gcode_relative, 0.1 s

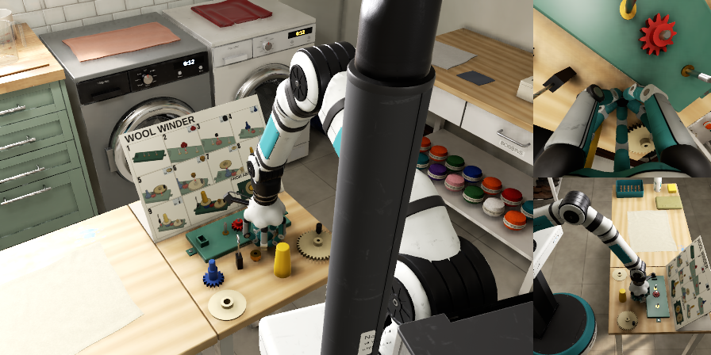R 635 71 32, 7 0 -100, 1 -100 0, 15, tips 0 -15 147, 15 -4 146, 9 13 147, -9 12 147, -14 -5 146. Base. Camera -314 341 960, 77 -23 -59, -28 -96 0

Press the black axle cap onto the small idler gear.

G91 G1 X13.9 Y8.7 Z9.3 A0.0 B0.0 C-1.2 S0.4
